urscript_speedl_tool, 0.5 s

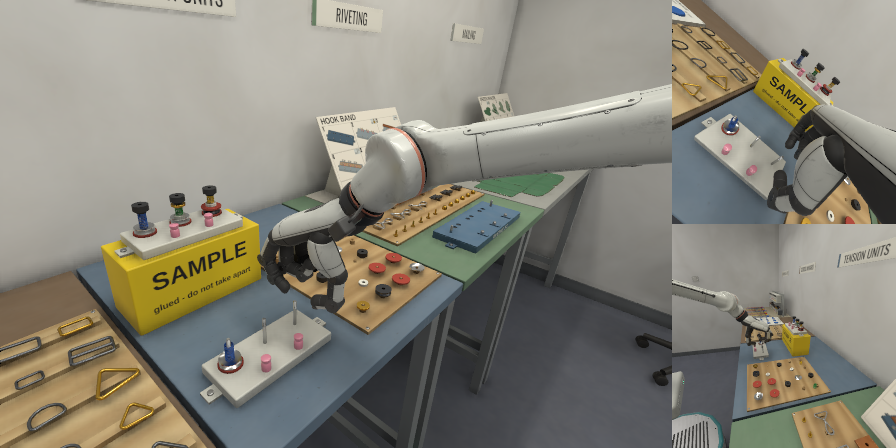R -41 372 500, -3 100 1, -83 -3 55, 27, tips 23 33 155, 23 100 156, 9 62 105, -14 57 94, -30 55 84. Camera 441, 2 42 91, 100 -5 0

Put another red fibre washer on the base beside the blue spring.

speedl(in_tool([-0.227, -0.067, 0.001, 0.01, 0.01, -0.37]), a=5)
rq_move(205)
set_thumb([0.000, 0.000, 0.000])
set_index([0.000, 0.000, 0.000])
set_middle([0.000, 0.000, 0.000])
set_ring([0.000, 0.000, 0.000])
set_little([0.000, 0.000, 0.000])
